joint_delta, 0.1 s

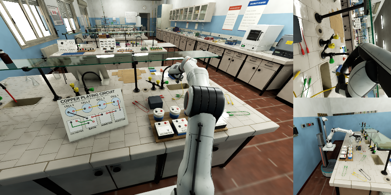R joints 23 31 67 17 35 -92, 845 -290 1169, 39 -52 -76, 85 52 8, 0, tips 24 52 155, 26 78 157, 9 64 89, -14 61 80, -31 59 73. Torso joints 516. Base. Camera 29 139 1599, 80 -15 -59, -18 -98 0

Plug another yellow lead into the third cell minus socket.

R509499505457542658500t501510495i502492496m500499501r499499500l500500499 B500500500
